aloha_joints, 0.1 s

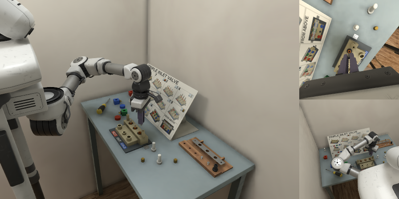R joints -59 101 73 127 71 96 -21, 596 -42 111, 0 0 -100, -77 -64 0, 7. Torso joints 544. Base. Camera 208 -750 646, 46 76 -47, 86 -51 1
[-1.033, 1.764, 1.273, 2.223, 1.233, 1.681, -0.366, 0.06, 0.544, 0.000, 0.000, 0.000]

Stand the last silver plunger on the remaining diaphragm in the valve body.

[-1.056, 1.736, 1.324, 2.268, 1.288, 1.655, -0.363, 0.06, 0.544, 0.000, 0.000, 0.000]
